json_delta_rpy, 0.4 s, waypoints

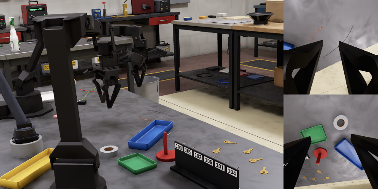R 223 -192 181, -2 -1 -100, 3 100 -1, 66. L 466 160 129, 0 -2 -100, 50 86 -2, 27. Camera -95 -1285 497, 35 90 -26, 92 -38 -6

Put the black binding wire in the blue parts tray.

{"right": {"position": {"x": -7.7, "y": -12.8, "z": -1.3}, "rotation": {"roll": -0.1, "pitch": 0.0, "yaw": 0.0}}, "left": {"position": {"x": 49.9, "y": 7.2, "z": -40.2}, "rotation": {"roll": -0.4, "pitch": -0.8, "yaw": -25.7}}}
